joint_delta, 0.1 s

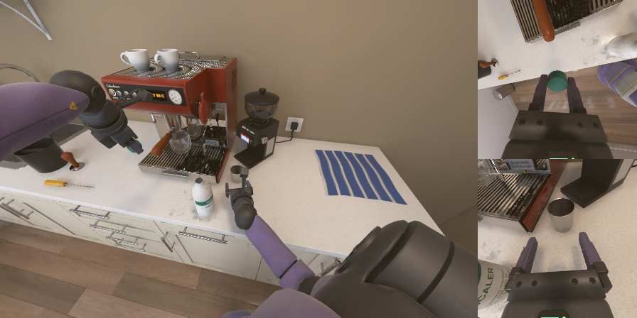R joints -2 8 -2 94 138 35 55, 416 -259 68, 84 -40 -36, -43 -90 0, 68. L joints 108 -3 -119 36 -63 63 144, 531 -6 290, 40 -14 -90, -88 -33 -34, 31. Torso joints 522. Camera 95 -48 543, 62 -42 -67, -56 -83 0

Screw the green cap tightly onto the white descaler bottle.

R398479490633435461513500 L500500500500500499501469
